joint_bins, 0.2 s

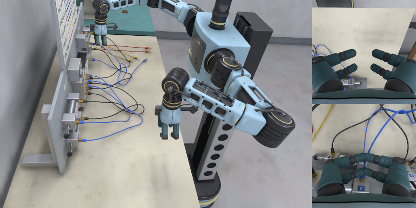R joints 103 54 -107 83 97 -82 -72, 545 -325 141, 6 1 -100, -17 99 0, 0, tips 19 -3 108, 19 5 110, -19 4 109, -19 -6 108. L joints 94 105 -81 137 99 -100 -58, 294 373 192, 0 0 -100, 1 100 0, 28, tips 19 22 109, 19 -22 109, -19 -22 109, -19 22 109. Torso joints 685. Base. Camera 475 963 842, -17 -74 -65, -99 13 11

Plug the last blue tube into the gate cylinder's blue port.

126 123 129 119 129 128 124 0 128 128 128 128 128 128 128 128 128 128 128 128 128 127 128 127 128 128 128 64 128 128 128 128 128 128 128 128 128 128 128 128 128 128 128 128
